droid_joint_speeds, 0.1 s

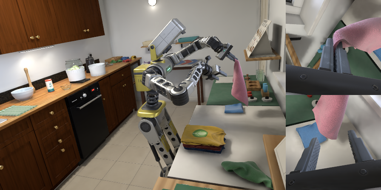R joints 76 44 -67 127 55 -55 6, 455 -8 1116, 57 66 -49, 81 -36 47, 50. L joints 115 31 -92 103 65 -93 3, 540 132 1192, 72 21 -67, -60 -30 -74, 3. Torso joints 431. Base. Camera 519 -1425 1501, -38 87 -31, 92 36 -14

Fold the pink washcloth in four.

[0.00, 0.00, 0.00, 0.00, 0.00, 0.00, 0.00, 0.54, 0.00, 0.00, 0.00, 0.00, 0.00, 0.00, 0.00, 1.00, 0.000, 0.000, 0.000, 0.00]
